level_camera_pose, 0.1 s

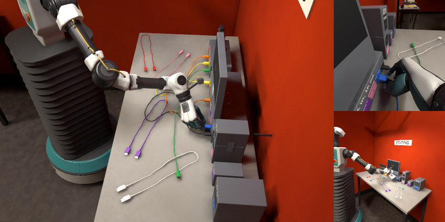R 160 1049 891, 60 80 -3, -16 8 -98, 15, tips 15 26 125, 16 68 125, 6 43 72, -10 40 64, -22 39 57. Base. Camera 1089, 0 73 68, 100 0 0
R540762473560580497484508402015t500500500i500500500m500500500r500500500l500500500 B500500500

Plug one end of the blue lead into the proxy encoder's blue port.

R538761473560580497485508402019t500497500i499504500m500500501r500500501l500500502
